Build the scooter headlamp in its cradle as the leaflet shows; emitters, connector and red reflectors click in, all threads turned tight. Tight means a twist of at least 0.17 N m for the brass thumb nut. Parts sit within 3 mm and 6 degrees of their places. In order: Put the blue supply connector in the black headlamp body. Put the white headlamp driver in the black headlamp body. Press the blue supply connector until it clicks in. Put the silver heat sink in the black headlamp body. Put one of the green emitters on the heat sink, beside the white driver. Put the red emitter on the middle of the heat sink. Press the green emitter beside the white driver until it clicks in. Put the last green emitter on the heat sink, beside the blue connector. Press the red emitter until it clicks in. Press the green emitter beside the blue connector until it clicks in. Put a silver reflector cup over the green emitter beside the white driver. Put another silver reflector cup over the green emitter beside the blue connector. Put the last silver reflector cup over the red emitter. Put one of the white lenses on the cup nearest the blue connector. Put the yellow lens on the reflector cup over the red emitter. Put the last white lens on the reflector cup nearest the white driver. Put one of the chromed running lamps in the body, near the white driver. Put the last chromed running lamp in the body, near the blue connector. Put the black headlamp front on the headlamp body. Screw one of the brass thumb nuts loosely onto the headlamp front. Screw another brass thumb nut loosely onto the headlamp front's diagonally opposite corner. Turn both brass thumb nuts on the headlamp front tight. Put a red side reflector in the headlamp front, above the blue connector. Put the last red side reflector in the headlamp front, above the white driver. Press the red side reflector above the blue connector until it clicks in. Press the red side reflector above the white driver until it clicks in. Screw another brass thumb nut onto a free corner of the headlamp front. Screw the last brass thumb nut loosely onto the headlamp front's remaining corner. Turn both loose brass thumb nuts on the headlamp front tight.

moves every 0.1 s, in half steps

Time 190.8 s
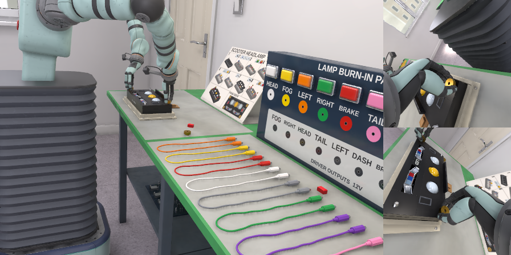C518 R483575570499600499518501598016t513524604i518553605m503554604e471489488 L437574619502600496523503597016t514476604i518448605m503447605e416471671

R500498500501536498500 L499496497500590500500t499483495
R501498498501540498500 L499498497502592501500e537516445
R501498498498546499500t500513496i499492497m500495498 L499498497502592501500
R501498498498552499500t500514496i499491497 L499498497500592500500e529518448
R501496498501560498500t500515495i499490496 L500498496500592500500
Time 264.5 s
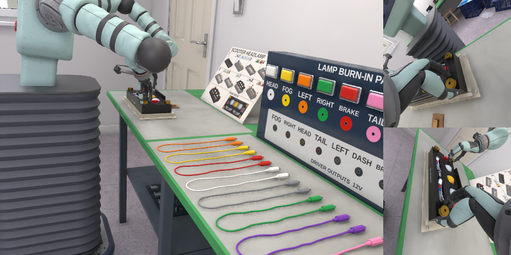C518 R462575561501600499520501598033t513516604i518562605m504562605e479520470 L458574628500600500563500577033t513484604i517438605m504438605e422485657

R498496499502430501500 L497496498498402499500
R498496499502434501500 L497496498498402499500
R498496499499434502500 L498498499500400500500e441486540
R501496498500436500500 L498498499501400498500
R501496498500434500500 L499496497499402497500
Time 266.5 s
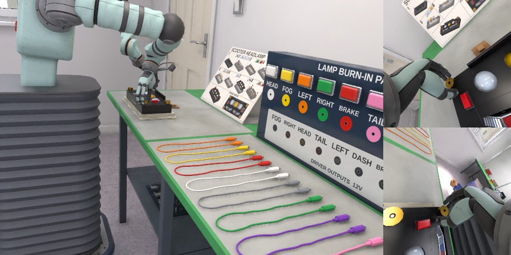C518 R462574561499600500465500406033t513517604i518562605m504563605e485504519 L458574628499600500416500446033t513484604i517438605m503438605e413481664

hold
L498496499500500500500
R498498499
Rt500503500i500497500m500498500 Lt500497500i500503500m500502500
Rt500508500i500492500m500492500 Lt500491500i500509500m500508500
Rt500504500i500496500m500496500 Lt500498500i500501500m500501500
Rt500505499i500497499m500499499 Lt500492499i500505499m500502500
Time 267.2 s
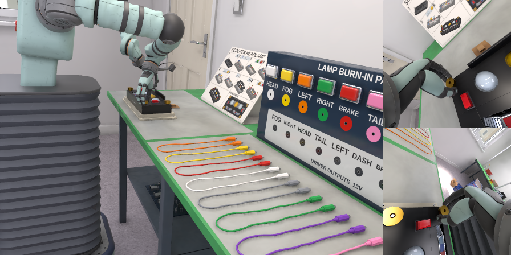C518 R462574561499600500465500406025t513521604i518558605m504558605e485504519 L458574628499600500416500446025t513480604i517443606m503442605e413481664

Rt501511497i500494498m500498499 L499498497t500498500i500501500m500503500
Rt502517495i500490497m500496498 Lt500496500i500501500
Rm500495499 Lt500502500i500499500m500505500
Rt501515496 Lt500499500i500502500m501500500
Ri499491498 Lt500492498i500506499m500502499
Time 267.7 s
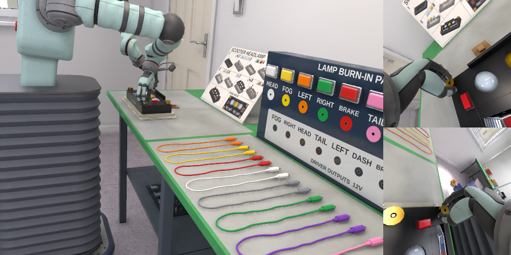C518 R462574561499600500465500406018t514524604i518554604m504555604e485504519 L459574628499600500416500446021t513478604i517443605m503445605e413481664

Rt500515496m500497500 Lt501485496i500510497m500504498
R497498496500504500500 L498496499500504500500t501488497i500508498
R497498496500526500500 L498496499500520500500i500508498
R496498495500554500500 L499496497500540500500
R495498497500582500500 L499496497500560500500t500487496i499508498m501504499e466488520
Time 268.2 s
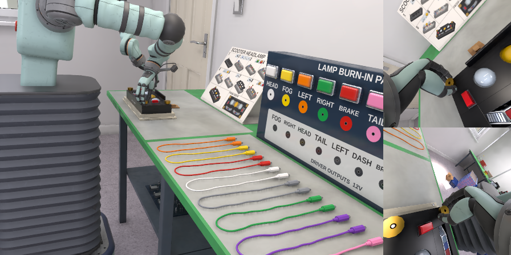C518 R462574561500600500447500415017t512524604i518553605m504555604e486504516 L459574628499600500408499460017t514476604i518446605m503446605e410481667

R495498497500600500500 L498496499500572500500t500485495i499508497
R495498497500608500500 L498496499500574500500t500483495i499509497m501505499e465482517
R495498497500610500500t502516495m500497499 L498496499498572499500t500484495m500505498e476478510
R496498500502610501500 L498496499498568499500
R496498500502610501500 L498496499500566500500
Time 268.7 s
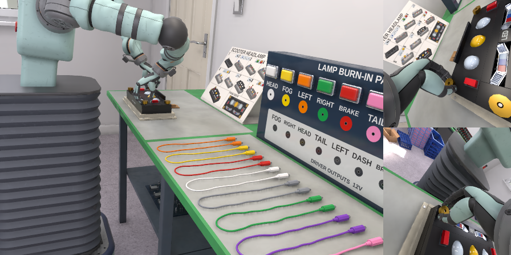C518 R462574561501600500400501498017t512524604i518553605m504554604e488507496 L458574627500600500403500525016t514475604i517447605m503446605e402476670

R496498500500606500500 L498496499500562500500
R497498501502598501500e492488429 L498496499500560500500t499486496i500508498
R497498501502586501500 L498496499500560500500t499484495i500509497
R497498501502574501500 L498496499500560500500t499486496i500508498
R499498502502564501500 L498498499500562500500t500484494i500508497
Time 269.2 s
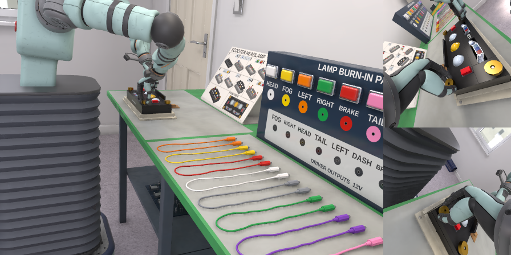C518 R462574561501600499430501571017t512525604i518553605m503555604e486504478 L458574628500600501429500571016t513475604i518447605m503446605e405472667

R500498500500556500500 L498496499500564500500
R500498500500554500500 L499496497500570500500e528516486
R497498501500554500500 L501496498499576502500
R497498501500552500500 L499496497499582502500e535530483
R500498500501552498500 L499496497500584500500
